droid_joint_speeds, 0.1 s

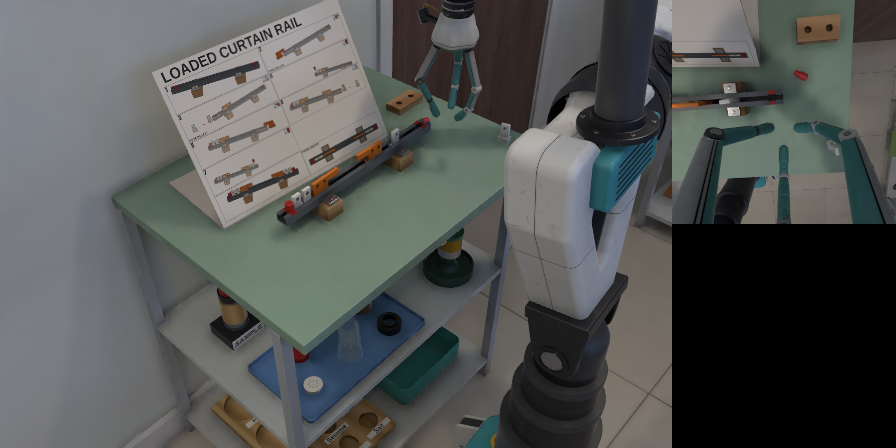R joints 132 76 -122 116 -82 88 -13, 432 -327 97, 1 1 -100, -63 -78 -1, 34, tips 0 -23 199, 20 12 200, -21 11 200. Torso joints 255. Camera -194 716 864, 50 -56 -66, -77 -64 -4

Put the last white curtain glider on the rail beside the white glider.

[0.02, 0.73, 0.14, 0.06, -0.27, 0.36, 0.94, 0.80, 0.000, 0.000, 0.000, 0.000, 0.000, 0.000, 0.000, 0.000, 0.000, 0.000]
